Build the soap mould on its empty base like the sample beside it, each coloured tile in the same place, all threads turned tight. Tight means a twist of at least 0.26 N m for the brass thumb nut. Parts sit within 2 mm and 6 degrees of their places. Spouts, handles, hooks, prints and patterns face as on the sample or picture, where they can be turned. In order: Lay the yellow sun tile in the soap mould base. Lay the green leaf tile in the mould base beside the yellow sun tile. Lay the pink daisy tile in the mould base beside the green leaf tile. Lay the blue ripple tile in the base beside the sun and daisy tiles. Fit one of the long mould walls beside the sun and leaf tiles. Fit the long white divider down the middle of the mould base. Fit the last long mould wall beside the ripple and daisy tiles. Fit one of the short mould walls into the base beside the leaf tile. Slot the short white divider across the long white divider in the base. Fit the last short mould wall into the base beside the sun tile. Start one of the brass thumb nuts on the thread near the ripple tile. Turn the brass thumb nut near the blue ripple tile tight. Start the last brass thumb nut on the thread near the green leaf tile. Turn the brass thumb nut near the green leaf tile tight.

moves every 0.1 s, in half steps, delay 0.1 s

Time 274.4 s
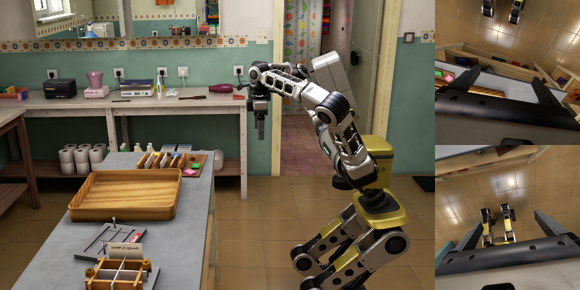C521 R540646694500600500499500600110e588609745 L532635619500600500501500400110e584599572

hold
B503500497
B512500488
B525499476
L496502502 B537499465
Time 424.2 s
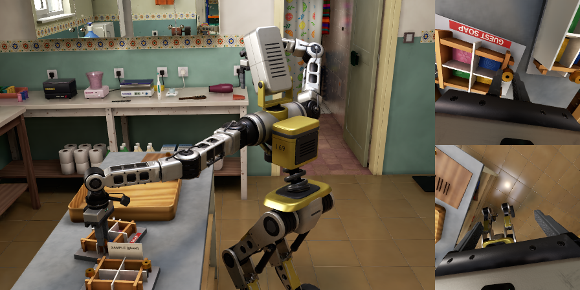C521 R537624762500600500576500566110e607587759 L402697547500600500480500402022e469643574

L500500500500556500500
L500500500500580500500
L500500500500594500500
L500502500500600500500e497506503
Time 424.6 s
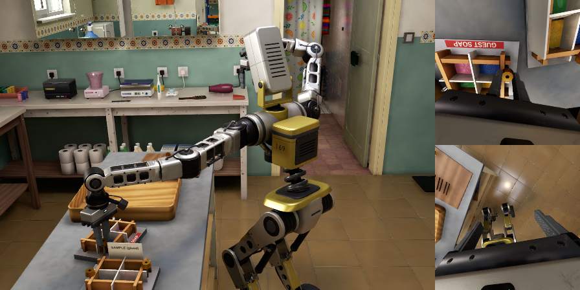C521 R537624762500600500576500566110e607587759 L402697547500600500438500421022e469642574

L500502500500602500500
L500502500500604500500
L500502500500604500500
L500502500500604500500
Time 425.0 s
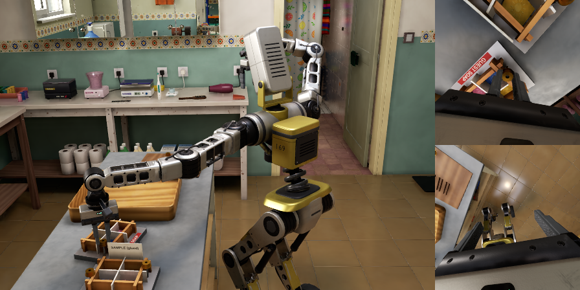C521 R537624762500600500576500566110e607587759 L402697547500600500403500476022e469643574

L500502500500604500500e500504503
L501502501500606500504
L501502501500606500500
L503504500499608499500
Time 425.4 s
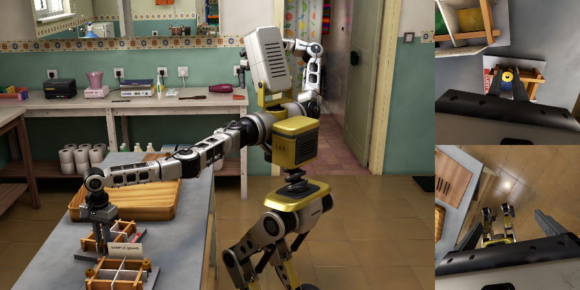C521 R537624762500600500576500566110e607587759 L402697547500600500413500549022e469643574

L501504499499608499490
L501502499500608500490e500504500
L500502500500606500490
L500502500500606500500
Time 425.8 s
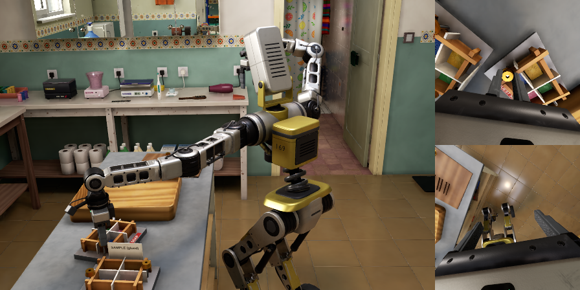C521 R537624762500600500576500566110e607588759 L402697547500600500472500596023e469642574

L500504500500608500500
L500504500500608500500e501502499
L500504500500606500500
L500504500500606500500
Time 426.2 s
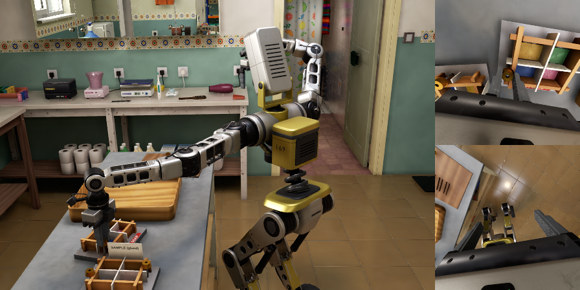C521 R537624762500600500575500566110e607588758 L402697547500600500546500589022e469642574

L500502500500606500500
Re500498500 L500502500500584500500e500506500
L499502501500556500500
L500502503500528500500
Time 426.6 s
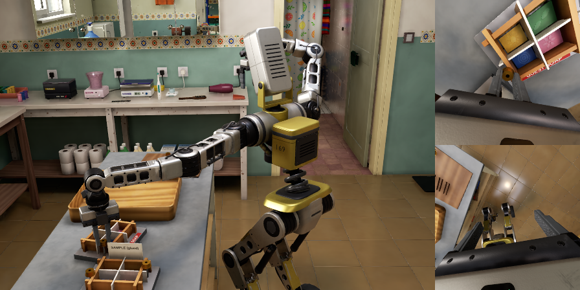C521 R537624762500600500576500566110e607588758 L402697546500600500592500539022e469642574

hold
L500502503500506500504
hold
hold
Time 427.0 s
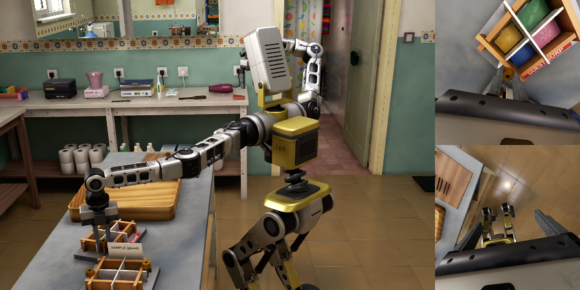C521 R537624762500600500576500566110e607587758 L402697547500600500596500529022e469643574

hold
hold
L500502503501542499500
L500502503501574499500
L501502501500558500500
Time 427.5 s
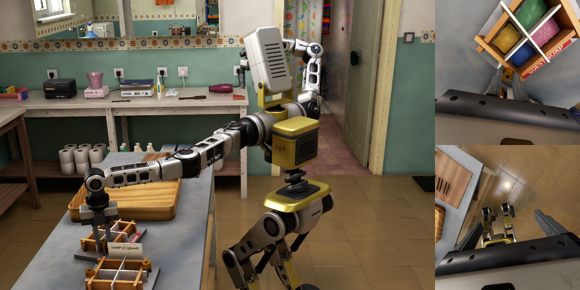C521 R537624762500600500576500566110e607587758 L402697547500600500598500518023e469643574

L501502501500524500490
L501502501500506500490
hold
hold
hold
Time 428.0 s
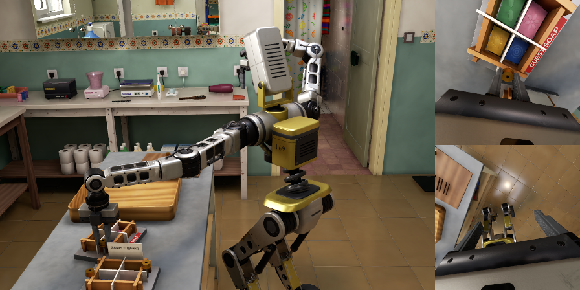C521 R537624762500600500576500566110e607587758 L402697547499600500600501494023e469642574

L501502501500502500510
hold
hold
hold
L499490499
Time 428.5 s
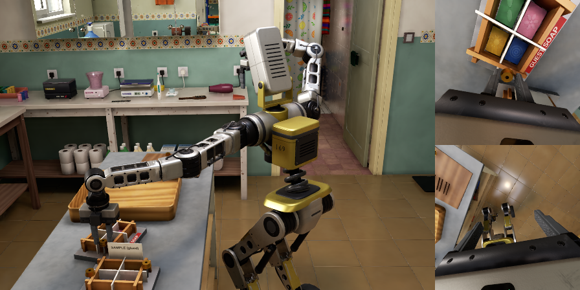C521 R537624762500600500576500566110e607588758 L402697547500600500600500493033e470642574

L499472499
L500460500
L500460500
L500470500
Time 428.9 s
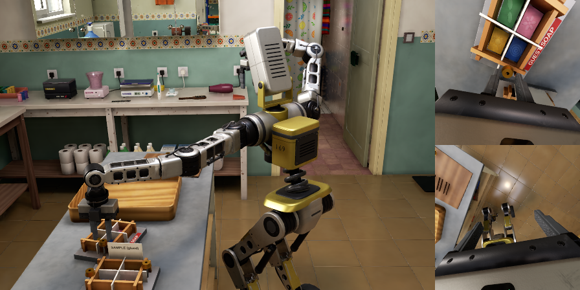C521 R537624762500600500576500566110e607587758 L402692547499600500600501493033e469641574

hold
L500498500
hold
hold
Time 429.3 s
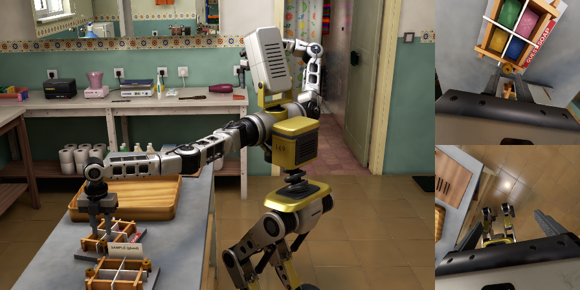C521 R537624762500600500576500566110e607587758 L402688547499600500600500493033e469639574

B500500495
B500500481
L499500501 B500500463
R501500501 L499500504 B500500451
B500500450
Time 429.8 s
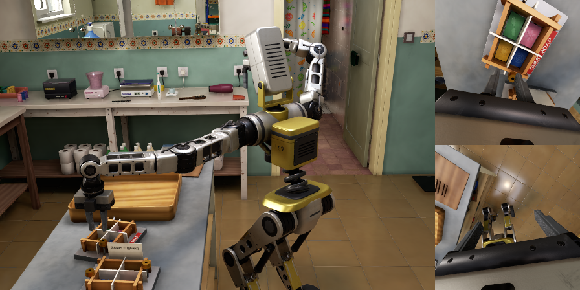C521 R542624763500600500579500561110e612587756 L396688556499600500599501487033e464639580

L500500500 B500500459
B500500477
L500500497
R499500499 L501500496
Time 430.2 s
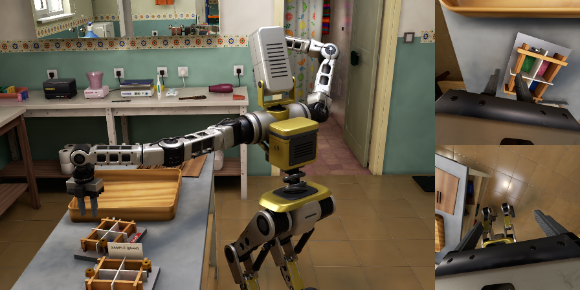C521 R555624765500600500586500551110e623588749 L384688577500600500597500475033e455639592

hold
hold
L502500504500498500504
L505500521500492500500
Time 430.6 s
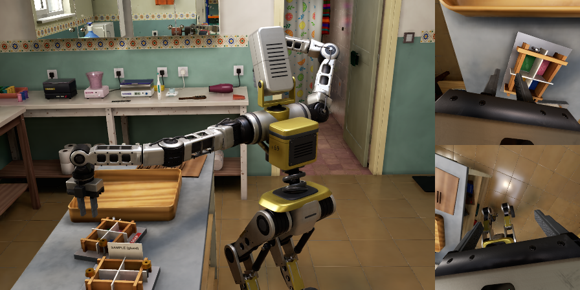C521 R554624765500600500586500552110e623588749 L385688576499600500597500476033e455639591

L511502544500484500500
L517502569500476500500
L522502590500468500500
L525504601500464500500
